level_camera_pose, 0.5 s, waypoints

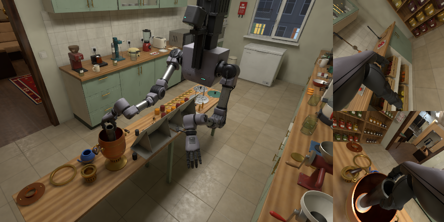R -353 778 935, 0 100 0, -97 0 25, 52, tips 13 12 124, 23 79 125, 5 79 125, -12 41 58, -27 38 52. L 168 797 703, 17 97 -19, 12 17 98, 96, tips 15 12 123, 26 -105 124, 5 -106 125, -16 -106 122, -40 -102 103. Base. Camera 1117, 2 55 83, 100 -4 0
R412695484500600500403500525052t500500500i500500500m500500500r500500500l500500500 L542699426517597481512517598096t500500500i500500500m500500500r500500500l500500500 B500500500

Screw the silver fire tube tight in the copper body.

R412695484500600500420500440065t501495500i501507500m500508500r500499507l500499505
